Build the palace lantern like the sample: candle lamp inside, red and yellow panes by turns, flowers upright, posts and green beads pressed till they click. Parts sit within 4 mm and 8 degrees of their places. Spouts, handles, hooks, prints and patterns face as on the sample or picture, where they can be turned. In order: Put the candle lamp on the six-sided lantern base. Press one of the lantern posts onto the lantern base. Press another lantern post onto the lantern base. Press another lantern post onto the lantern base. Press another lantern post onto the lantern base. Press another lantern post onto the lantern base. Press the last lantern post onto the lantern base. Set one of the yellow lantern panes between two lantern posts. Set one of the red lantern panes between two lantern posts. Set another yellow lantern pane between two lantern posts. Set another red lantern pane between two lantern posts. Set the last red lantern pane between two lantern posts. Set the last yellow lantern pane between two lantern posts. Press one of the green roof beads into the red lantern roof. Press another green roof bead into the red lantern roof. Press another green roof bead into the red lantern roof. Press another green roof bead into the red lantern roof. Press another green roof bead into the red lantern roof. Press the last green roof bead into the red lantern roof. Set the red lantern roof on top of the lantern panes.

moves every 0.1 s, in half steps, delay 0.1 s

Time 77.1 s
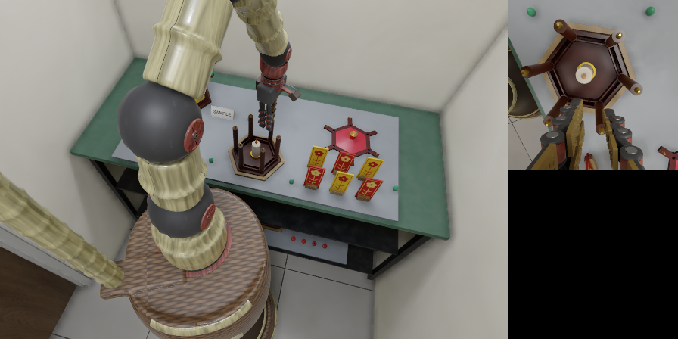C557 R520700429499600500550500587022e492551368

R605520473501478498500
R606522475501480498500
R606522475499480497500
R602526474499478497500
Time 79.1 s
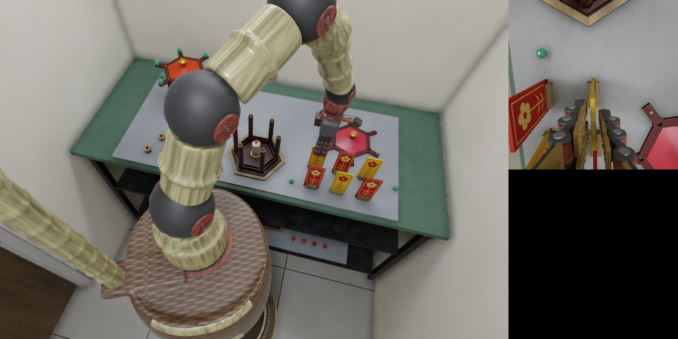C557 R562722419500600500522500598013e518569374

hold
hold
hold
hold
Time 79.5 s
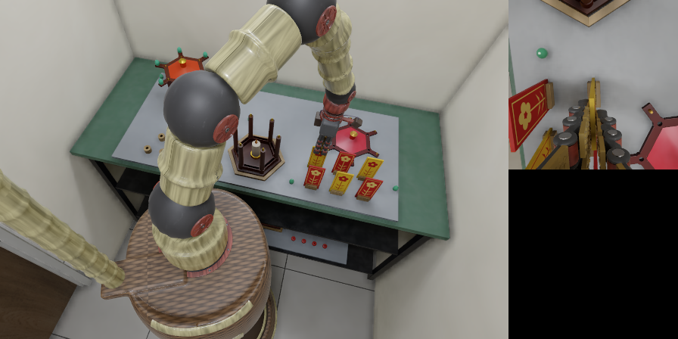C557 R562722419500600500522500598004e519569374

hold
R498492499
R498468499
R494438500
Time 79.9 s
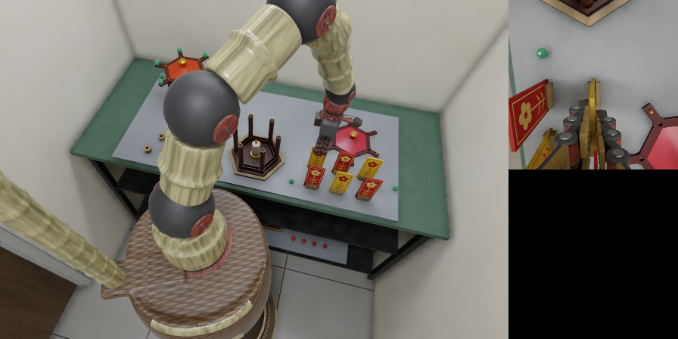C557 R562721419500600500522500598004e518567373

R482412506
R466400514
R448402526
R433412535
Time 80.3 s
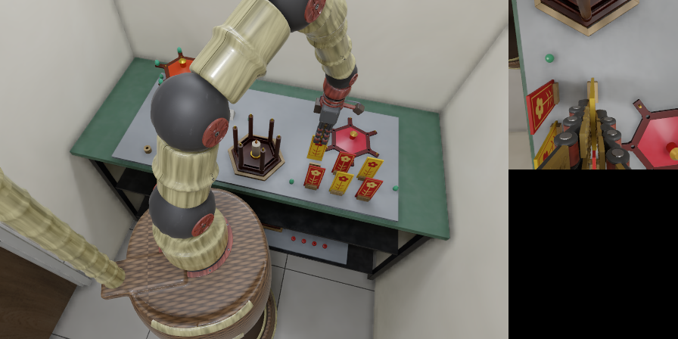C557 R557702422501600500522500597004e507556367

R425424540499502502500
R420430545
R414438544
R411440545
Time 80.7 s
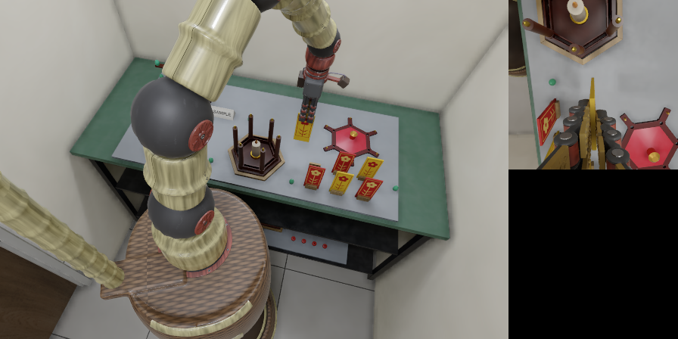C557 R541687431501600500523500597004e495548365

R411442545
R409448546
R407458550
R408474548
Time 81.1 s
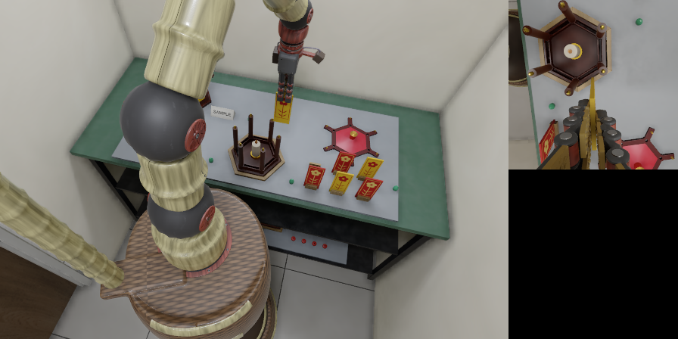C557 R519675443501600500523500597004e485545365

R431510534
R459538520
R484532506
R496508500
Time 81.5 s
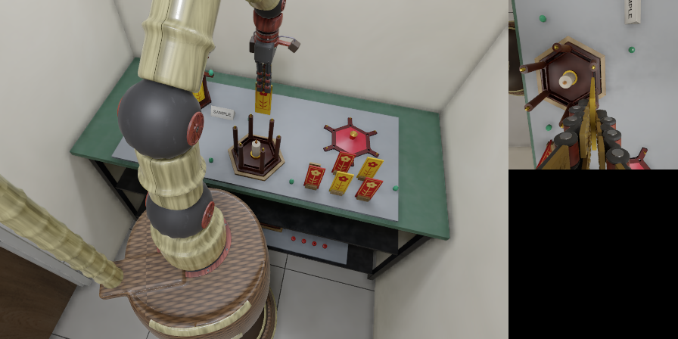C557 R509679449500600499523501597004e483547369

hold
hold
hold
hold
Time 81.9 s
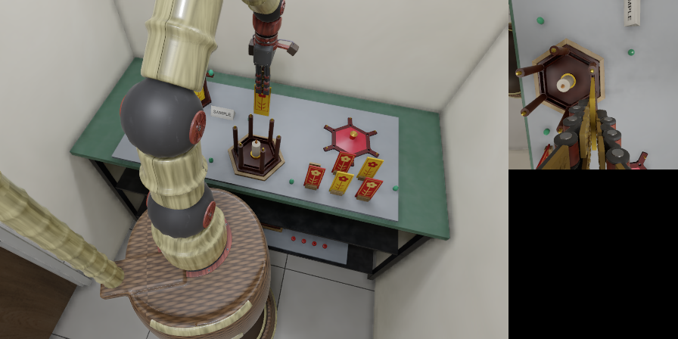C557 R509679449500600500523500597004e483547369

hold
R497496497
R497496497
hold
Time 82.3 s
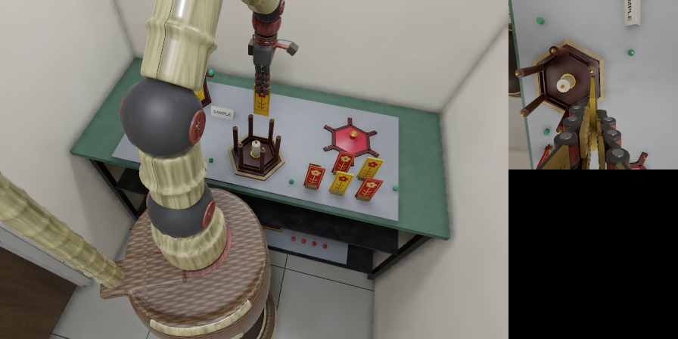C557 R509679449500600500523500597004e483547369

hold
R500522496
R502550496
R502580496
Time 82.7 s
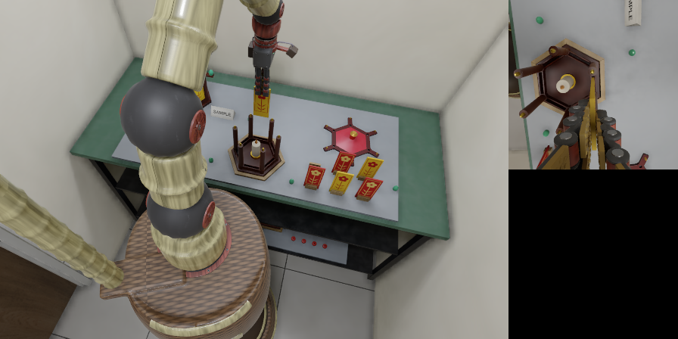C557 R509685448500600499523501597004e484549372

R501594498
R498604495
R497596497503502499500
R498570495
